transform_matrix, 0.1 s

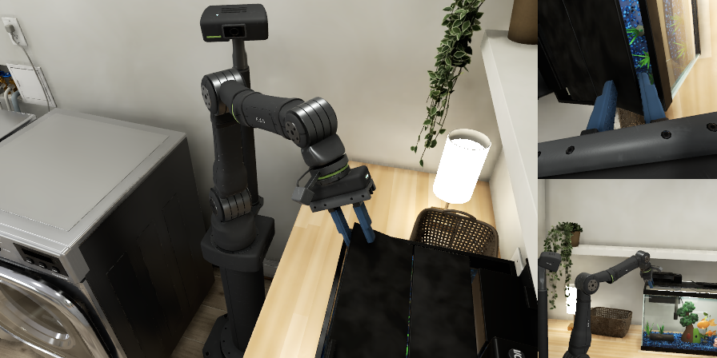R 385 438 1354, 26 49 -83, 0 -86 -50, 30. Camera 896 455 1888, -73 -27 -63, -31 95 -4
matrix: 0.966 -0.002 0.260 0.385 -0.133 -0.864 0.486 0.438 0.224 -0.503 -0.835 1.354; gripper: 0.030

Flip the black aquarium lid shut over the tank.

matrix: 0.965 -0.003 0.261 0.384 -0.134 -0.865 0.484 0.431 0.224 -0.502 -0.836 1.349; gripper: 0.029
